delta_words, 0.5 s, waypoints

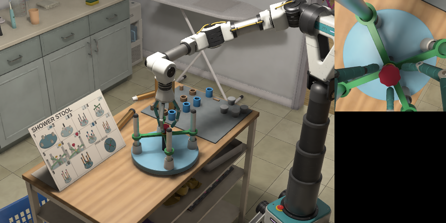R -7 1220 1790, 0 100 0, 72 0 -70, 50, tips 0 -31 199, 27 16 199, -27 16 199. Base. Camera 1383, 0 54 84, 100 0 0

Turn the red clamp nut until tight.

R right 0 ccw 68 open 1i500500500m501500500 B500500500
